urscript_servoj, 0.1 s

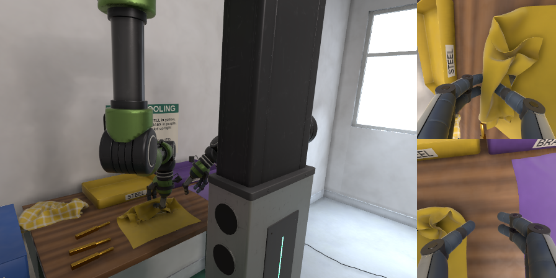R joints 5 -28 104 48 -64 58, 353 -166 907, 42 0 -91, 0 -100 0, 37, tips 0 -27 145, 12 26 147, -12 26 147. L joints -44 -9 91 3 -84 44, 378 6 895, 59 0 -81, -81 0 -59, 12, tips 0 16 144, 12 -12 146, -12 -13 146. Torso joints 839. Base. Camera -428 458 1344, 73 -66 -21, -66 -75 4
servoj([0.0869, -0.4915, 1.8067, 0.8372, -1.1221, 1.0135]) # right
rq_move(181) # right
set_thumb([0.000, -0.027, 0.145]) # right
set_index([0.012, 0.026, 0.147]) # right
set_middle([-0.012, 0.026, 0.147]) # right
servoj([-0.7683, -0.1629, 1.5866, 0.0463, -1.4741, 0.7625]) # left
rq_move(231) # left
set_thumb([0.000, 0.016, 0.144]) # left
set_index([0.012, -0.012, 0.146]) # left
set_middle([-0.012, -0.013, 0.146]) # left
set_torso([0.839])
set_base([0.000, 0.000, 0.0000])

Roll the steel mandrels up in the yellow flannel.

set_thumb([0.000, -0.028, 0.145]) # right
set_index([0.012, 0.026, 0.146]) # right
set_middle([-0.012, 0.027, 0.147]) # right
servoj([-0.8306, -0.2055, 1.6058, -0.0281, -1.3763, 0.8360]) # left
rq_move(255) # left
set_thumb([0.000, 0.003, 0.139]) # left
set_index([0.012, 0.000, 0.141]) # left
set_middle([-0.012, -0.003, 0.142]) # left
set_base([0.000, 0.000, -0.0001])
